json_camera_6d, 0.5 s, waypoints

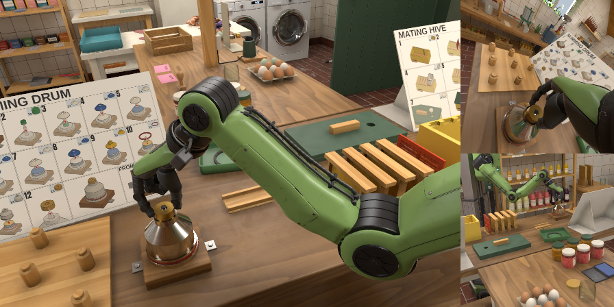R -116 93 579, 7 85 52, -91 -15 38, 8, tips -2 31 124, 31 65 126, 6 43 72, -10 41 63. Base. Camera 1362, -7 -85 -52
{"arm": {"position": [-0.116, 0.093, 0.579], "rotation": [-0.397, 0.507, -0.765, -0.915, -0.151, 0.375], "gripper": 0.008, "thumb": [-0.002, 0.031, 0.124], "index": [0.031, 0.065, 0.126], "middle": [0.006, 0.043, 0.072], "ring": [-0.010, 0.041, 0.063]}, "base": [0.000, 0.000, 0.000]}

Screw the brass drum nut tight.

{"arm": {"position": [-0.115, 0.092, 0.580], "rotation": [-0.401, 0.508, -0.763, -0.913, -0.152, 0.378], "gripper": 0.023, "thumb": [0.014, 0.021, 0.124], "index": [0.015, 0.075, 0.126], "middle": [0.006, 0.043, 0.072], "ring": [-0.010, 0.041, 0.063]}, "base": [0.000, 0.000, 0.000]}
